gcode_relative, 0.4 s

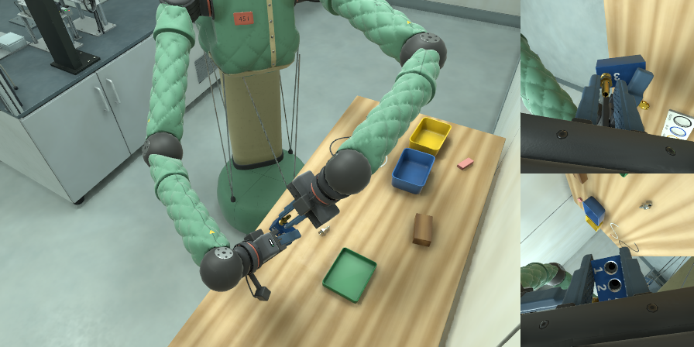R 941 -99 176, -43 81 -40, -22 -52 -82, 30. L 924 -100 233, -23 -53 -82, 81 37 -46, 17. Camera 1456 -234 967, -68 10 -73, 22 97 -7

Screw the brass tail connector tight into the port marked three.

T1 G91 G1 X0.0 Y0.0 Z0.0 A0.0 B0.0 C0.0 S0.6
T2 G91 G1 X0.1 Y-0.1 Z-0.3 A19.2 B19.3 C43.4 S17.3
